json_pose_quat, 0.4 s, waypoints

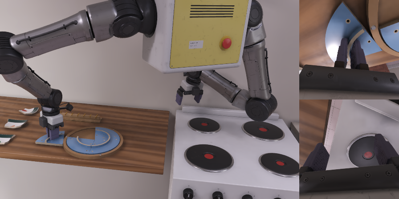R 292 -195 114, 21 3 -98, 1 -100 -3, 94. L 310 442 26, -1 0 -100, -92 -39 0, 11. Base. Camera -875 561 678, 84 -39 -38, -41 -91 5
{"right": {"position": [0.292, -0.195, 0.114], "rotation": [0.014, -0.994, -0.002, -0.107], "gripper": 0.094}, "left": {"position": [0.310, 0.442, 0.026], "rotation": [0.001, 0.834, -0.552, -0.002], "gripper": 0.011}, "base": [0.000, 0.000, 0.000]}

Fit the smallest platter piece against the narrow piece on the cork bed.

{"right": {"position": [0.293, -0.194, 0.114]}, "left": {"position": [0.308, 0.404, 0.077], "rotation": [0.000, 0.832, -0.555, -0.002], "gripper": 0.000}}
